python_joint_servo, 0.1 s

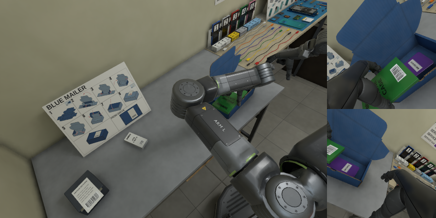R joints 34 58 -10 126 61 -90 32, 439 -292 952, 2 9 -100, 99 14 3, 96, tips 15 -11 124, 24 104 125, 6 104 125, -10 40 66, -21 39 59. L joints 104 9 -99 106 63 -95 108, 449 -27 922, -1 6 -100, -98 -21 0, 82, tips 15 3 126, 24 -94 126, 7 -93 125, -10 -43 56, -22 -42 51. Torso joints 243. Base. Camera 34 431 1575, 62 -19 -76, -45 -88 -14
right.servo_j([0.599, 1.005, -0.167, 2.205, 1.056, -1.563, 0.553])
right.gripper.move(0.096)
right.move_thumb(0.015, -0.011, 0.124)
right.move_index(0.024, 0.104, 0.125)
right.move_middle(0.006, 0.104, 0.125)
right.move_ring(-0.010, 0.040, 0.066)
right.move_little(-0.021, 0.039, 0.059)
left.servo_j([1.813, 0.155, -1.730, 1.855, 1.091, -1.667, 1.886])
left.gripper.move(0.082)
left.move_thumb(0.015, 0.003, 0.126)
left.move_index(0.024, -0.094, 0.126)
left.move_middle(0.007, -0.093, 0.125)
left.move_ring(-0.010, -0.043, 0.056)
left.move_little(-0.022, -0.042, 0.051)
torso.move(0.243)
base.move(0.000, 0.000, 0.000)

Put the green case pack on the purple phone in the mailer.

right.servo_j([0.606, 1.006, -0.164, 2.207, 1.061, -1.568, 0.555])
right.move_thumb(0.015, -0.011, 0.123)
right.move_little(-0.022, 0.039, 0.060)
left.servo_j([1.771, 0.033, -1.726, 1.638, 1.048, -1.595, 1.773])
left.gripper.move(0.067)
left.move_thumb(0.016, -0.009, 0.127)
left.move_index(0.023, -0.086, 0.126)
left.move_middle(0.007, -0.088, 0.125)
left.move_little(-0.022, -0.041, 0.051)
torso.move(0.241)
